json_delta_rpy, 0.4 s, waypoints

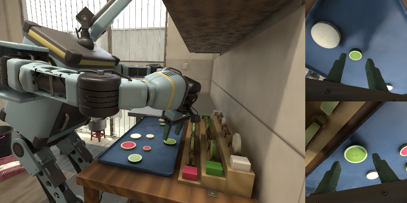R 538 -33 46, -25 17 -95, -53 -85 -2, 63. L 471 170 44, -25 -17 -95, 56 -83 0, 39. Base. Camera 619 -645 310, -25 94 -21, 96 27 3

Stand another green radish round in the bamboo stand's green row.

{"right": {"position": {"x": -0.7, "y": 1.3, "z": -25.8}, "rotation": {"roll": 0.7, "pitch": 2.2, "yaw": -0.9}}, "left": {"position": {"x": -3.1, "y": -0.6, "z": -26.0}, "rotation": {"roll": -1.0, "pitch": 2.5, "yaw": 0.4}}}
